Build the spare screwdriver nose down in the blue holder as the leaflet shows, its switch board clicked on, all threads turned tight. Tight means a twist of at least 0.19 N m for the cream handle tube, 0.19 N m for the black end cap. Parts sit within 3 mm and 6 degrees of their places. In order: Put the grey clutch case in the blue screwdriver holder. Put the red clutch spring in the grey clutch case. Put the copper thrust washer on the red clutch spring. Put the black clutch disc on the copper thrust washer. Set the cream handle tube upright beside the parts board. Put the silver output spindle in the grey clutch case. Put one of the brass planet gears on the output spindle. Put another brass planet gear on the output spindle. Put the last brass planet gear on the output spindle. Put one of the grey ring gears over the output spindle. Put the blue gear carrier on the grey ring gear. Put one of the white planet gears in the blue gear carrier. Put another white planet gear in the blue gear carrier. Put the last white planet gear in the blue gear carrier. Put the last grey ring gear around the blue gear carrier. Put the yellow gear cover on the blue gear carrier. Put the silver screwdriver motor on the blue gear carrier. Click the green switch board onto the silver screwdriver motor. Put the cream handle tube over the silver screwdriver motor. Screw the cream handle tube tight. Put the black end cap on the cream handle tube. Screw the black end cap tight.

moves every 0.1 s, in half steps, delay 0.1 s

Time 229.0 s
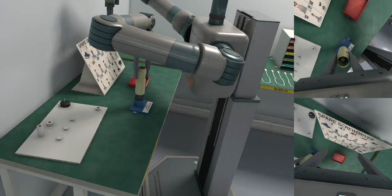C529 R460594606500600500493500600128e510553668 L507631539500600499592500540046e475557461

L501498497500494500500
hold
hold
hold
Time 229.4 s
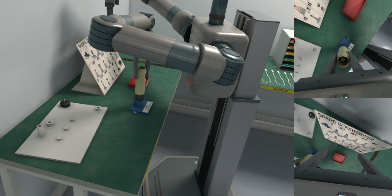C529 R460594606500600500493500600128e510553668 L506631539500600500591500542046e475558461

hold
L504498499500500500515
hold
hold
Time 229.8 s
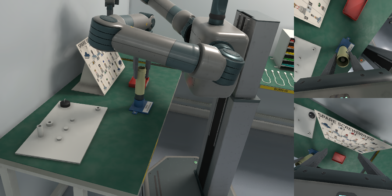C529 R460594606500600500493500600128e510553668 L507631539500600500591500542061e475557461

hold
L501494497
L501476497
L501454497
